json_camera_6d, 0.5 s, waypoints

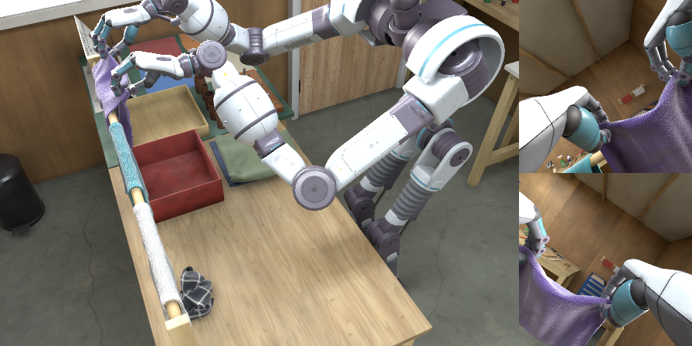R -451 -357 1379, -50 77 41, -75 -14 -65, 0, tips 23 50 151, 29 72 154, 6 70 153. L -366 -221 1251, -70 65 29, 64 39 67, 1, tips 22 -55 150, 29 -77 153, 6 -76 152. Base. Camera 1221, -4 -71 -71
{"right": {"position": [-0.451, -0.357, 1.379], "rotation": [0.440, 0.625, -0.644, -0.749, -0.140, -0.648], "gripper": 0.000, "thumb": [0.023, 0.050, 0.151], "index": [0.029, 0.072, 0.154], "middle": [0.006, 0.070, 0.153]}, "left": {"position": [-0.366, -0.221, 1.251], "rotation": [-0.323, -0.648, 0.689, 0.637, 0.390, 0.665], "gripper": 0.001, "thumb": [0.022, -0.055, 0.150], "index": [0.029, -0.077, 0.153], "middle": [0.006, -0.076, 0.152]}, "base": [0.000, 0.000, 0.000]}

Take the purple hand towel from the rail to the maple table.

{"right": {"position": [-0.375, -0.413, 1.371], "rotation": [0.430, 0.634, -0.643, -0.669, -0.254, -0.699], "gripper": 0.000, "thumb": [0.024, 0.069, 0.144], "index": [0.030, 0.058, 0.148], "middle": [0.006, 0.064, 0.151]}, "left": {"position": [-0.294, -0.279, 1.233], "rotation": [-0.317, -0.653, 0.688, 0.709, 0.319, 0.629], "gripper": 0.000, "thumb": [0.024, -0.070, 0.144], "index": [0.029, -0.065, 0.150], "middle": [0.006, -0.072, 0.151]}, "base": [0.000, 0.000, 0.000]}
